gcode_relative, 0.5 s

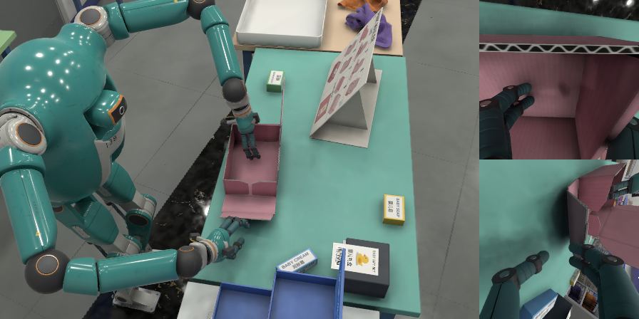R 554 -208 51, 37 75 -55, 3 58 81, 30, tips 0 -24 146, 12 23 147, -12 23 147. L 533 155 20, 25 0 -97, -5 100 -1, 82, tips 0 51 145, 12 -49 145, -12 -46 147. Base. Camera 750 -878 1139, -17 64 -75, 98 19 -6

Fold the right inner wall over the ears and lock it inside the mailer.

T1 G91 G1 X-3.1 Y50.4 Z18.3 A2.7 B-0.3 C4.8 S50.5
T1 M100 (thumb) 0.0 -8.7 0.1
T1 M100 (index) 0.0 11.6 0.1
T1 M100 (middle) 0.0 8.4 0.1
T2 G91 G1 X0.0 Y0.0 Z0.0 A0.0 B0.0 C0.0 S80.6
